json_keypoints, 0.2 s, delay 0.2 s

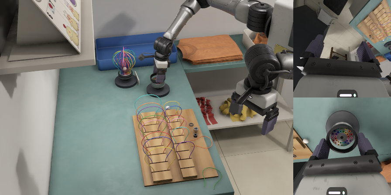R 311 -602 917, 14 -7 -99, -47 -88 0, 79. L 620 213 1327, 0 0 -100, 0 -100 0, 94. Base. Camera 1278 666 1976, -46 -65 -60, -80 59 -3
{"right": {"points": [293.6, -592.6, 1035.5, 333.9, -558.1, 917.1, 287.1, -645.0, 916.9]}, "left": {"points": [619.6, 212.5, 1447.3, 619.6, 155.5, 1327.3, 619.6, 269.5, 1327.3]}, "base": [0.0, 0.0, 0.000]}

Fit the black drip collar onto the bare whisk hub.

{"right": {"points": [301.3, -595.1, 1026.0, 332.5, -566.6, 906.8, 294.6, -637.0, 906.8]}, "left": {"points": [619.8, 212.5, 1447.5, 619.9, 155.5, 1327.5, 619.8, 269.5, 1327.5]}}
